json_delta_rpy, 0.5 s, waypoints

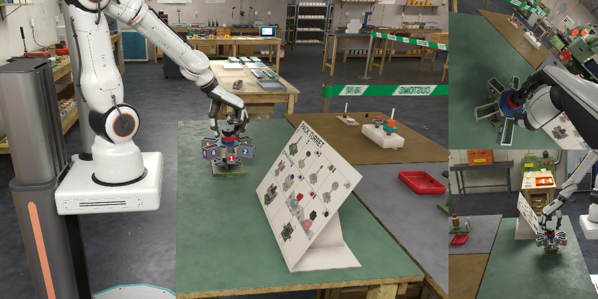R 427 236 1026, -1 -1 -100, 97 25 -2, 55, tips 21 28 176, 33 105 178, 9 105 178, -14 57 94, -30 55 85. Base. Camera 269 -1055 1489, 11 92 -38, 99 -11 1

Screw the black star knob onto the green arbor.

{"arm": {"position": {"x": 6.9, "y": 8.1, "z": 0.7}, "rotation": {"roll": 0.5, "pitch": -0.3, "yaw": 22.5}, "grip": 0.40, "thumb": {"thumb_x": -0.4, "thumb_y": -0.1, "thumb_z": 0.0}, "index": {"index_x": 0.2, "index_y": -1.7, "index_z": -0.7}, "middle": {"middle_x": -0.1, "middle_y": -0.9, "middle_z": -0.3}, "ring": {"ring_x": 0.0, "ring_y": 0.1, "ring_z": -0.1}, "little": {"little_x": 0.4, "little_y": 0.0, "little_z": 0.1}}, "base": {"forward": -0.1, "left": -0.1, "turn_left": 0.0}}
